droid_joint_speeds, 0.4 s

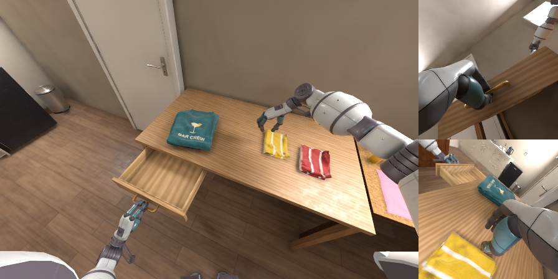R joints 65 47 -63 67 105 -70 -73, 735 -338 925, -1 0 -100, 16 99 0, 38, tips 21 29 153, 30 87 155, 6 87 155. L joints -18 17 8 75 -15 70 33, 379 337 717, 88 -40 -25, -23 11 -97, 0, tips 21 -49 152, 28 -62 153, 7 -59 151. Torso joints 568. Base. Head 0 49. Camera 108 0 1545, 66 0 -75, 0 -100 0

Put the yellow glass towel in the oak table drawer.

[-0.06, 0.00, 0.02, -0.07, -0.01, 0.09, 0.01, 0.68, 0.000, 0.000, 0.000, 0.000, 0.000, 0.000, 0.000, 0.000, 0.000, -0.04, 0.01, 0.02, 0.01, 0.02, 0.04, 0.00, 1.00, 0.000, 0.000, 0.000, 0.000, 0.000, 0.000, 0.000, 0.000, 0.000, 0.000, 0.000, 0.000, 0.000, 0.00, 0.00]
